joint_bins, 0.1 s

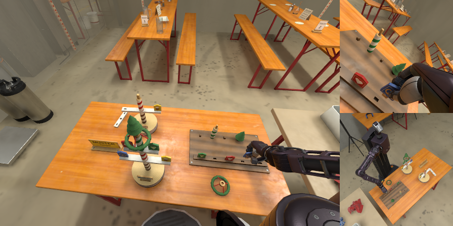R joints 75 93 -132 109 -6 -28 109, 308 -446 113, 0 0 -100, 95 -33 0, 1, tips 12 33 104, 20 46 105, 5 46 105, -9 35 47, -18 35 43. Torso joints 717. Base. Head -13 50. Camera 125 -22 735, 63 -15 -76, -23 -97 0

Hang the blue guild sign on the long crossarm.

128 130 130 129 132 128 123 0 128 128 128 128 128 128 128 128 128 128 128 128 128 128 128 136 128 128 128 128 128
